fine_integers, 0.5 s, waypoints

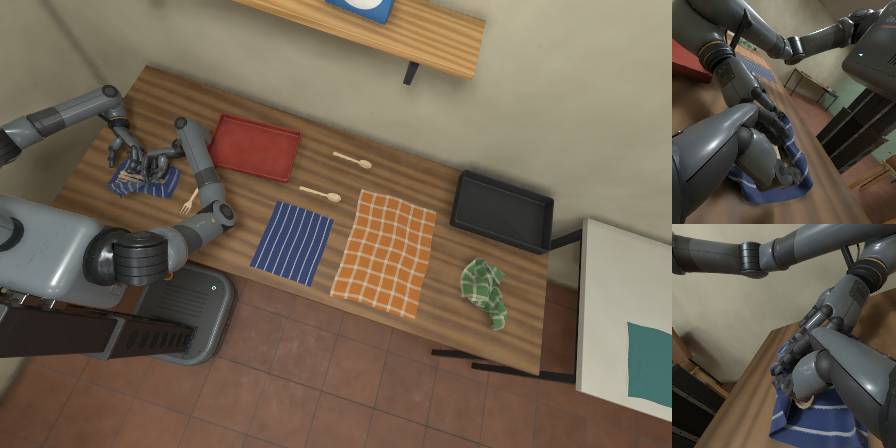R 383 40 52, -92 5 -40, 6 100 -1, 0, tips 17 41 122, 24 54 123, 6 52 123, -14 43 56. L 400 149 54, -93 5 -37, 5 100 1, 48, tips 17 -14 123, 26 -79 125, 6 -79 124, -13 -40 66. Base. Camera -1 -585 1146, 35 -2 -94, 24 -96 11
38304,3967,5163,-636,-19821,-241,0,1732,4072,12163,2415,5405,12322,560,5202,12294,-1354,4256,5626,39977,14873,5372,-379,-19547,-388,4804,1714,-1439,12330,2645,-7875,12461,560,-7910,12424,-1312,-4038,6639,0,0,0

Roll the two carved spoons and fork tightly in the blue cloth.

38299,3975,5162,-635,-19823,-239,0,1835,4929,11835,2414,4890,12125,560,4872,12133,-1343,4260,5619,41411,15417,6095,-366,-19949,-408,4967,1721,-1378,12328,2654,-8038,12451,560,-7956,12420,-1324,-3996,6637,21,0,0
